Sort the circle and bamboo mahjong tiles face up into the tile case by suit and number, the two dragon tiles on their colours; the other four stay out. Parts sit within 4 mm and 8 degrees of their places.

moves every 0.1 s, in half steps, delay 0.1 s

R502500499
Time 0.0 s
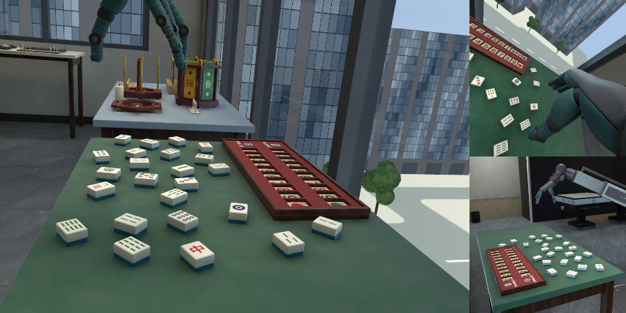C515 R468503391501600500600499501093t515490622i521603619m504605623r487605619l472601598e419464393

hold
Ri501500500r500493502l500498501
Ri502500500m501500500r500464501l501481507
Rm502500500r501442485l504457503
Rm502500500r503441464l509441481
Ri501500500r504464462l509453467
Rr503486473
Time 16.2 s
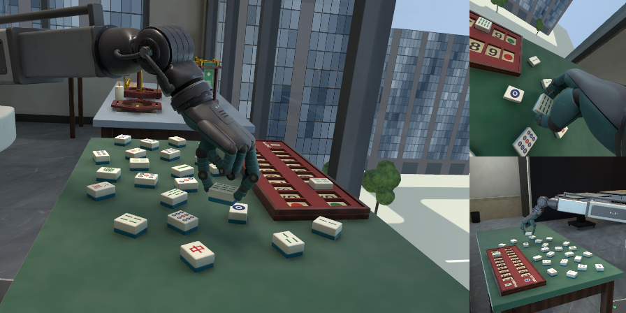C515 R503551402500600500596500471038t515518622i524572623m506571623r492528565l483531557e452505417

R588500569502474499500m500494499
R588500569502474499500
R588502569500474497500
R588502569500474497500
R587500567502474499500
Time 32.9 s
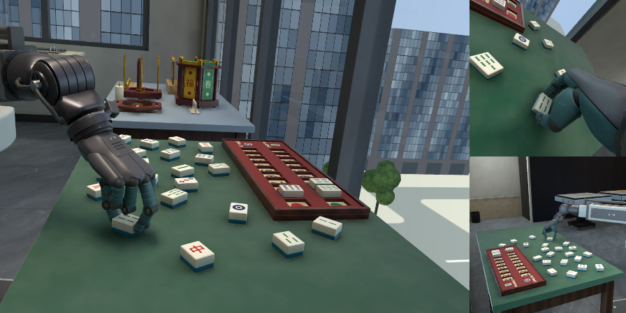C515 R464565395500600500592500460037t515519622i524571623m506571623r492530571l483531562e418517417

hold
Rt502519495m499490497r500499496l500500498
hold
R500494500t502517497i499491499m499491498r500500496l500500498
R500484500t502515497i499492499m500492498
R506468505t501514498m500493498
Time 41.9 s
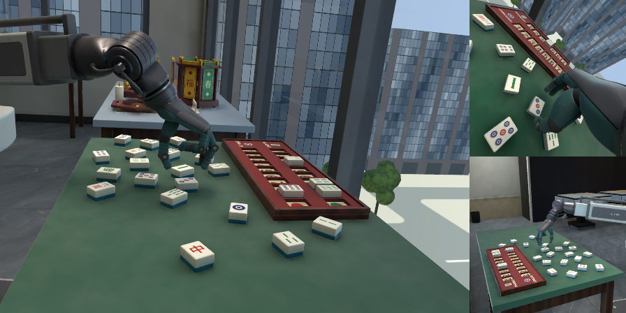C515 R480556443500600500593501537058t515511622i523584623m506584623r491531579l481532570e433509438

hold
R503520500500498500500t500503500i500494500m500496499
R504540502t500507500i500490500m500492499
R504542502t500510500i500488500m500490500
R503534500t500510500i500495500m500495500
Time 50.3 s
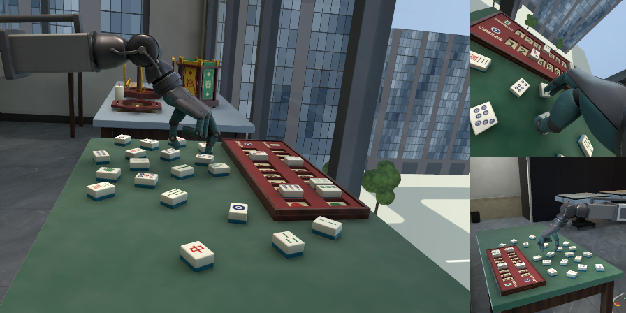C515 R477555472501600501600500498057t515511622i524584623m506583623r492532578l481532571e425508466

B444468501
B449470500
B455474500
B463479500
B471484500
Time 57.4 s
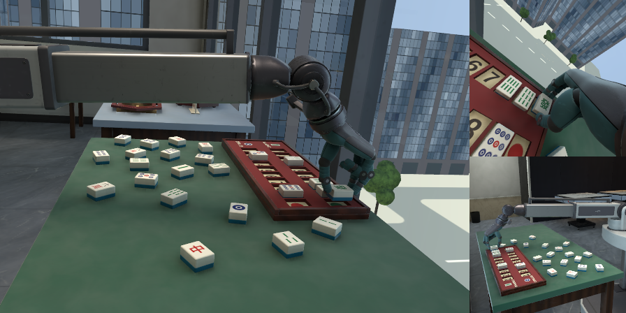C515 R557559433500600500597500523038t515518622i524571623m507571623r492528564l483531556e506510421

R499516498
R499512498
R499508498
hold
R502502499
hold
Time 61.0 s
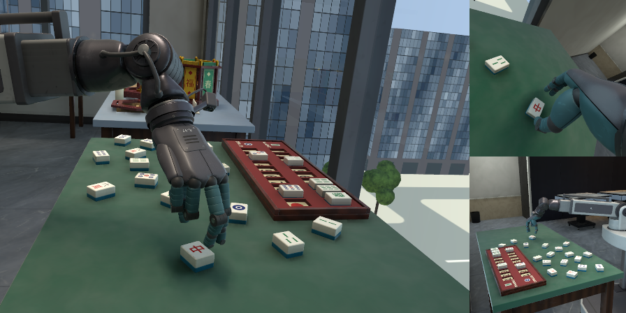C515 R493556376501600501562500421058t515511622i524584623m507584623r491531578l482532570e448509398

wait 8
R501500502
hold
hold
R502502499
R502504499t500502500i500499500m500498500
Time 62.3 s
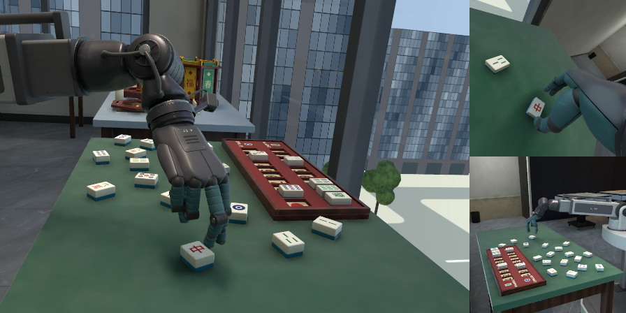C515 R493556376501600500562500421058t515511622i524584623m507584623r491531578l482532570e448509398

R502520499t500506500i500495500m500495500
R500536500t500509500i500492500m500491500
R500540500t500511500i500490500m500490500
R500532500i500495500m500494500
R502522499i500495500m500496500
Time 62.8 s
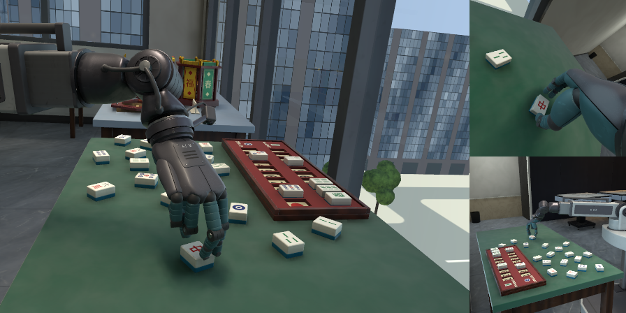C515 R493562376500600500562500421041t515519622i524576623m507575623r491531578l482532570e448514398

R502514499t500496499m500497499
R502508499t501503498i499495499m499494498r500499497l501500498
Rt501506498r500499496l501499496
R500502500t501513497i499493499m500492499r500499496
Rt501514497i500492499r500499496l501499496
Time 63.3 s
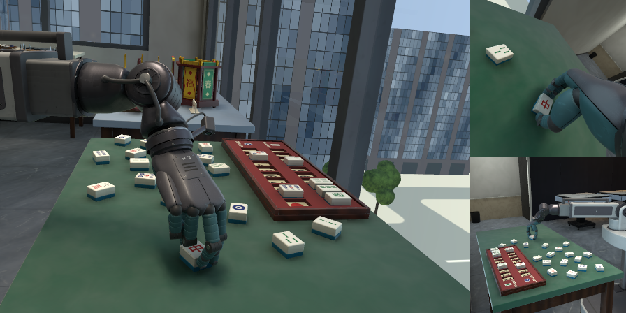C515 R493565376501600501562500421039t515518622i524572623m506572622r491531577l482532569e448517398

R500498500t501514497m500492498r500499496l501500496
R503490500i499492499m499491498r500499496l502500496
R504476502t501513498m499492498r500499496l501500496
R509458508500492500500t501512498i499493499m500493498r500499496l501500496
R516448518500482500500t501511498i500494499r500499496l500500497
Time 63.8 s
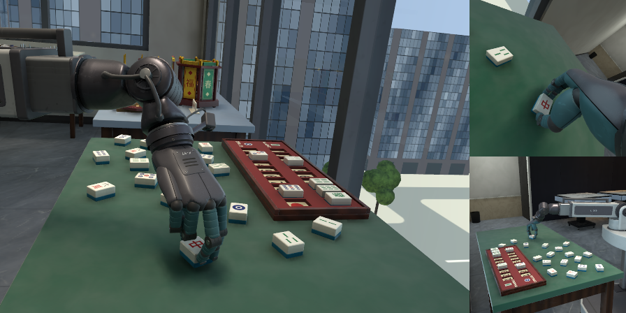C515 R493563376500600500562500421037t515518622i524571623m506571623r492529571l483531561e448515398

R529452531500474500500r500500496l500500498
R538464544500466500500t501511498r500500496
R550478555500462500500m499494498r500500496l501500499
R556488563500462500500t500510498
R560494568500462500500
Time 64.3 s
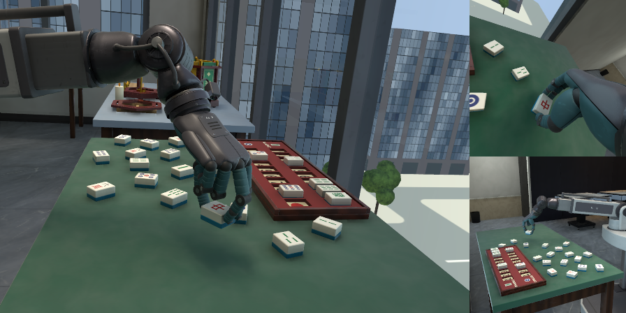C515 R501552386500600500579500439038t515518622i524571623m507570623r492528566l483531557e452506401

R560498568502462499500
R558500569502462499500i499495500
R558502569502464499500
R559502571502462499500
R561502569502462499500
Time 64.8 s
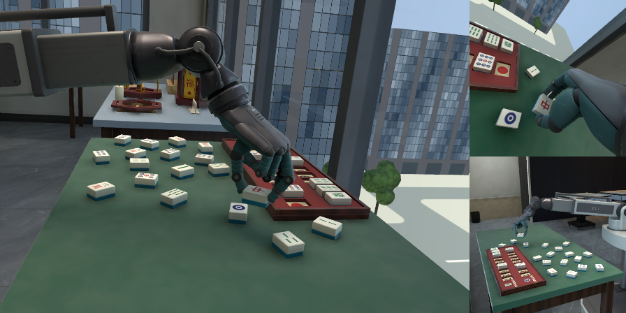C515 R516552404500600499595500469038t515517622i524571623m506570623r492528565l483531556e464505409

R560502568502462499500
R560504568502462499500
R553506560503462500500
R546508553503464500500
R534508537502470499500
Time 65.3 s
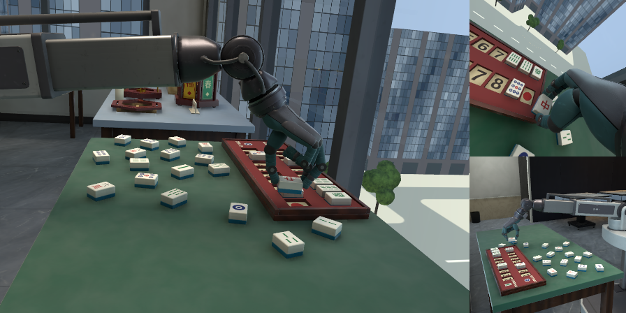C515 R532552422500600500600500504038t515517622i524571623m506570623r492528565l483531556e480505416

R521506524500476500500
R511504511500486500500
hold
hold
R500500497502500499500
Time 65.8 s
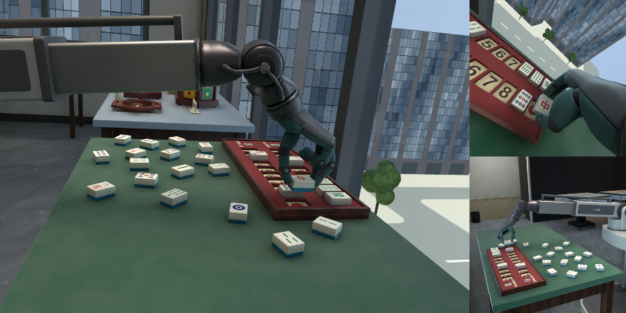C515 R537554428500600499598500522038t515517622i524571623m506570623r492528565l483531556e486507417

hold
hold
hold
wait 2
R500514500500498500500
R500528500500496500500
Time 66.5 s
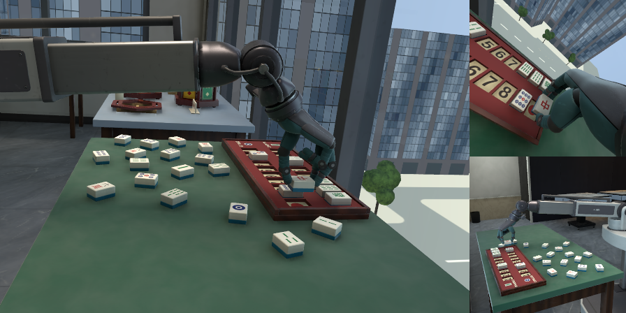C515 R537554428500600500598500522038t515517622i524571623m506570623r492528565l483531556e486507417

R501532502
R500528500501498502500
R500522500
R500516500
R500512500
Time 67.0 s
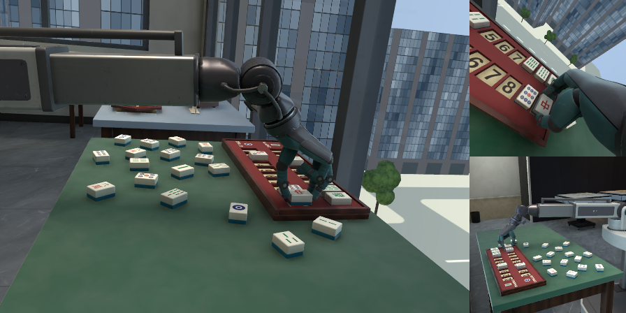C515 R537561428500600500597500524038t515517622i524571623m506570623r492528565l483531556e486513417

hold
R500504497
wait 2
R502500499t500507499i499496499m500496499
Rt500502500i500499500m500499500r500500499
Rt500499500i500501500m500501500r500500501
Rr499500500
Ri500501500m500501500r500500499
R500498500t500499500i500501500m500501500r500500499
R500488500t500497500i500503500m500503500
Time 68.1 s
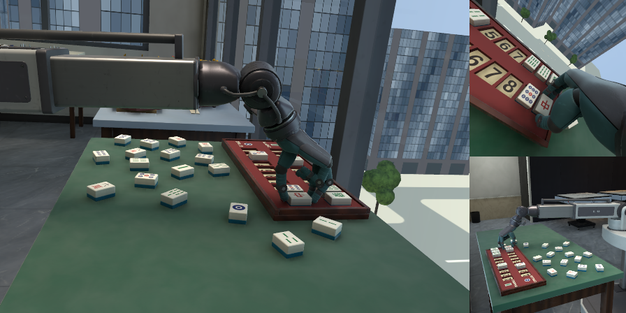C515 R537562428500600500597500524041t515516622i524572623m506571623r492528566l483531557e486514417

R499476498500498500500t500494500i500507500m500508500r500500503l500499503
R488466497500494500500t500492500i500512500m500511500r500501505l499500505
R472462496500490500500t500495500m500509500r500501505l499501510
R449466496500482500500t500499500l499501506
R430474494500474500500t500502500i500501500r499501503
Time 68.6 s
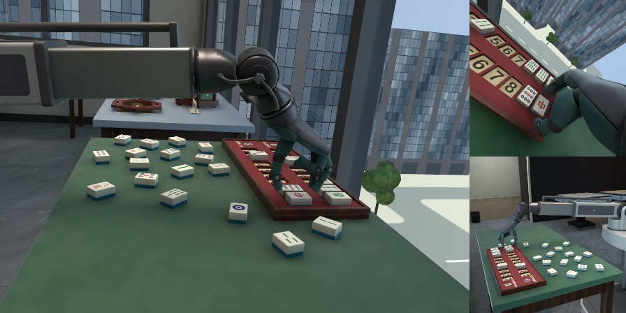C515 R534556428500600500596500528060t515508622i524583623m506582623r492529570l483531562e483508416

R408484492500468500500t500503500r499501503l500501502
R396490492500462500500r500501503l500501502
R393496492501460502500r500501503l500501502
R390500491501460502500r500501503l500501502
R391504490501460502500l500500504
